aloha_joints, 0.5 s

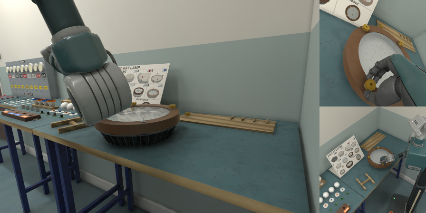R joints -4 25 -42 131 -22 -111 83, 333 -126 105, -1 1 -100, 69 -72 -1, 19, tips 14 28 124, 25 62 125, 6 63 125, -10 43 56, -22 42 51. Torso joints 821. Base. Camera -258 -481 249, 96 21 -21, 21 -98 -5
[-0.064, 0.433, -0.728, 2.291, -0.388, -1.940, 1.454, 0.20, 0.014, 0.028, 0.124, 0.025, 0.062, 0.125, 0.006, 0.063, 0.125, -0.010, 0.043, 0.056, -0.022, 0.042, 0.051, 0.821, 0.000, 0.000, 0.000]

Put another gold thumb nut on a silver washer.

[-0.028, 0.972, -0.768, 2.381, 0.130, -1.129, 0.889, 0.34, 0.014, 0.023, 0.124, 0.024, 0.071, 0.125, 0.006, 0.071, 0.125, -0.010, 0.041, 0.058, -0.022, 0.041, 0.052, 0.821, 0.000, 0.000, 0.000]
